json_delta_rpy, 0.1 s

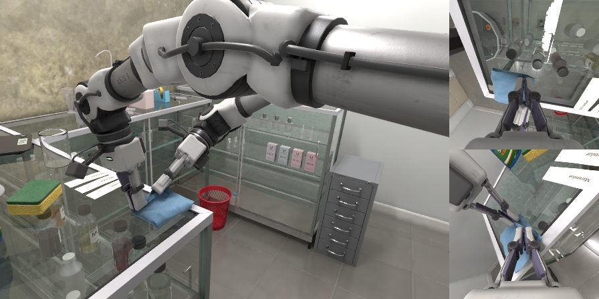R 719 101 1034, 5 83 -56, 66 -45 -60, 3. L 712 167 1029, -16 -15 -98, 98 8 -18, 2. Camera 275 469 1346, 55 -75 -36, -79 -61 5

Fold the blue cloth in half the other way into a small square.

{"right": {"grip": 0.06}, "left": {"grip": 0.00}}
